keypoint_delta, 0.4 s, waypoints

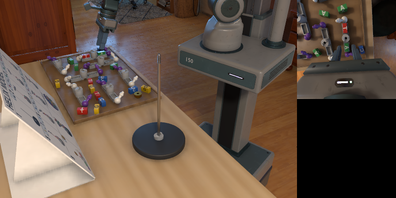R -207 533 1270, -29 95 -13, -40 0 92, 33. Camera 598, -1 54 84, 100 1 0

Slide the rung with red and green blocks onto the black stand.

R500532500
